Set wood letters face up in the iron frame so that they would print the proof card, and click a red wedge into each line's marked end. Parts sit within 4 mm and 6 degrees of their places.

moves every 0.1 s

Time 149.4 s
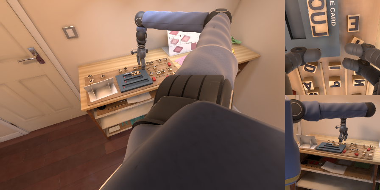C551 R497658458500600500476500597039t500469659i515530660m485530660e590554407 E441551

R509498504501502499500
R510499504501502500500e504505499
R509499504e504500500
R509499504500502500500e502495501
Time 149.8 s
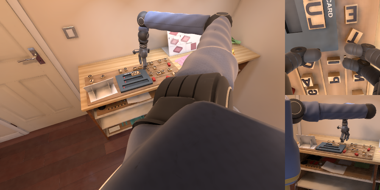C551 R501659461500600500479500598039t500469659i515530660m485530660e592557405 E441551

R508497504
R508497505500502500500
R508498505500502500500e501496501
R508498504500502500500e501495501
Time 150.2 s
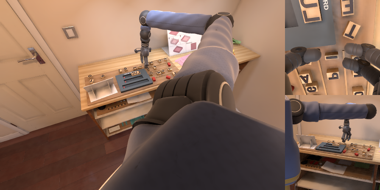C551 R504659464499600500482500598039t500469659i515530660m485530660e593557405 E441551

R509498504e502497500
R509498505501502499500e501499499
R513498507501503499500e503498500
R517498511500504500500e504498498
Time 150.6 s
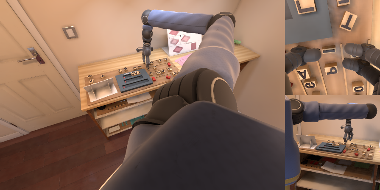C551 R509658467500600500485500599039t500469659i515530660m485530660e594557404 E441551

R521499513500504500500e505499498
R522498514500505500500e504499498
R521499513500505500500e504499498
R527498518501506500500e505499498
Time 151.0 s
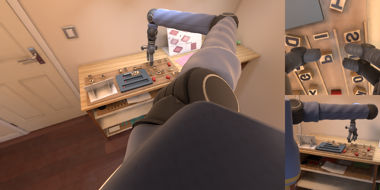C551 R517659473499600499491501600039t500469659i515530660m485530660e597557402 E441551

R540498527501509499500e505499497
R552499535500511500500
R556499539500512500500
R556500538501512499500
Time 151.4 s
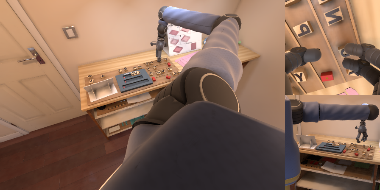C551 R540659489499600499508501600039t500469659i515530660m485530660e599558401 E441551

R553503536501512499500
R546506531501510499500
R533508523502507499500
R520507513502505499500
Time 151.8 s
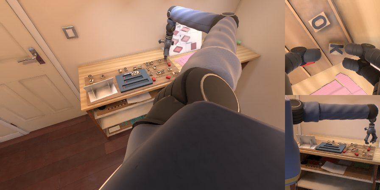C551 R556662501499600499520501598039t500469659i515530660m485530660e597557402 E441551

R509505505
hold
R500499498
hold
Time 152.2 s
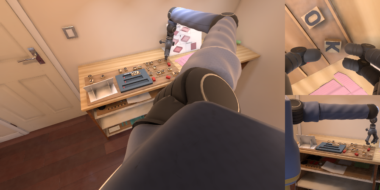C551 R558664502500600500523500597039t500469659i515530660m485530660e597557402 E441551

hold
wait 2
R499498498
hold
hold
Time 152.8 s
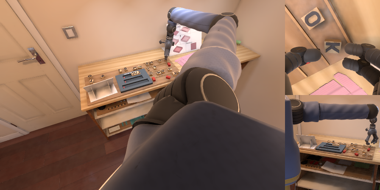C551 R558664502500600500523500597039t500469659i515530660m485530660e597557402 E441551

hold
R500501498
R500505498500499500500
R500510498e489500505
R500512498500499500500e490501506
